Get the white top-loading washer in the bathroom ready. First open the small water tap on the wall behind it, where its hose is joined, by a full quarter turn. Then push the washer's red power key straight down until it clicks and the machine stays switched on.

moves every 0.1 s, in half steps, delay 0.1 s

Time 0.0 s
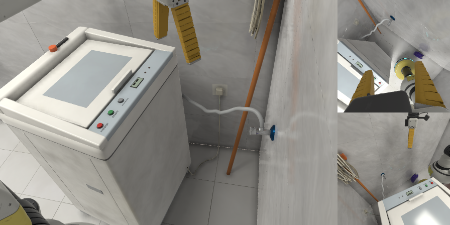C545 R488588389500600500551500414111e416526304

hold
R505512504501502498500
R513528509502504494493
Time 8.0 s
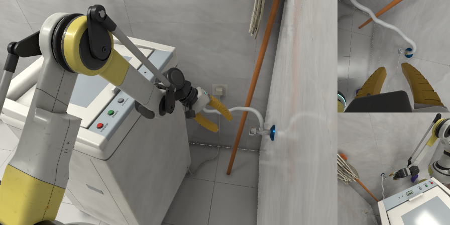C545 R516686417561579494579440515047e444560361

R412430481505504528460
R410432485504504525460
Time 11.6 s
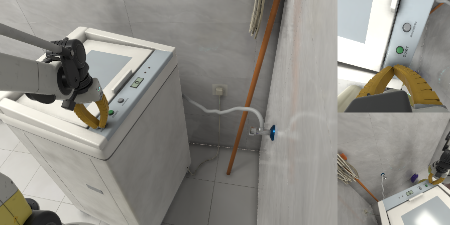C545 R420650396500600500600500502000e412526307

R500418500500500500540
R500410500500500500540
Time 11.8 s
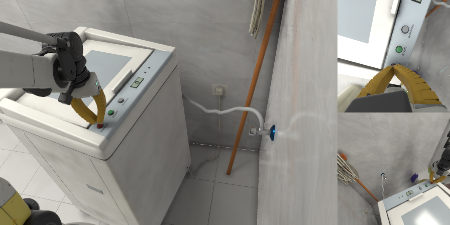C545 R420643396500600500600500502000e411526301

R500414500500500500540
R500430500503500500540
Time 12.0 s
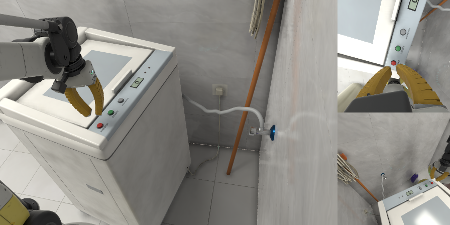C545 R420633396500600499600500502038e410526295

R500450500503500500540
R500472500500498500540
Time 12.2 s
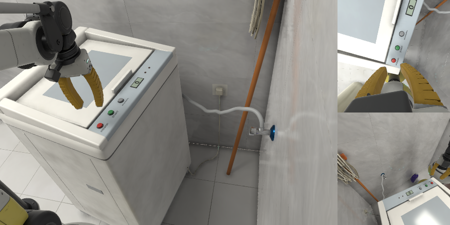C545 R420628396500600500600500502041e410526293

R500490500500498500540
R500498500500500500540
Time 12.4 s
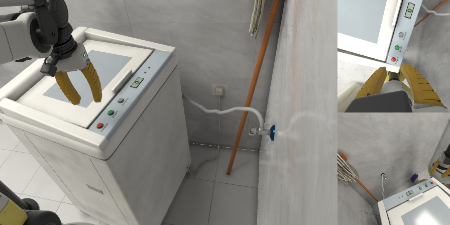C545 R420624396500600500600500502052e410526292

R500498500500500500534
hold
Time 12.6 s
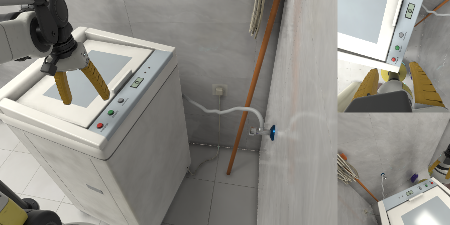C545 R420624396500600500600500502097e410526291

hold
hold
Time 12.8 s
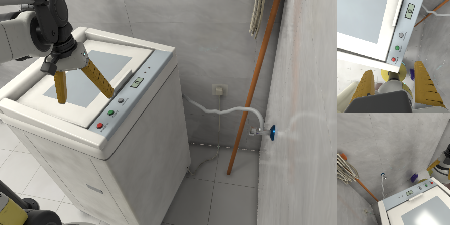C545 R420624396500600500600500502111e410526292

hold
hold
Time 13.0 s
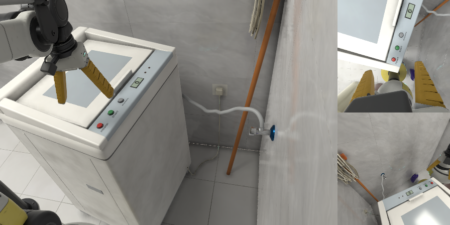C545 R420624396500600500600500503111e410526292

hold
hold
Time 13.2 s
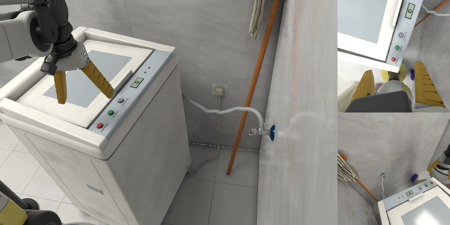C545 R420624396500600500600500503111e410526292

hold
hold
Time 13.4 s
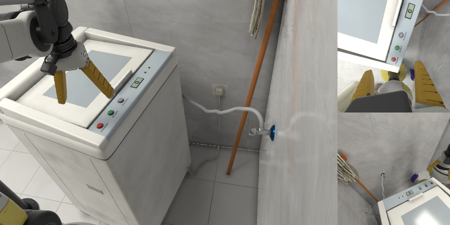C545 R420624396500600500600500502111e410526292

hold
hold
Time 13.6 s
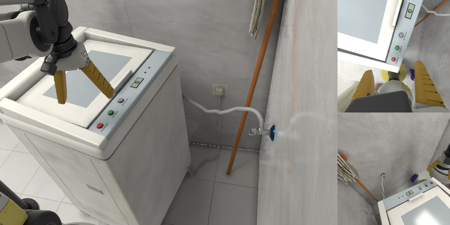C545 R420624396500600500600500503111e410526292

done
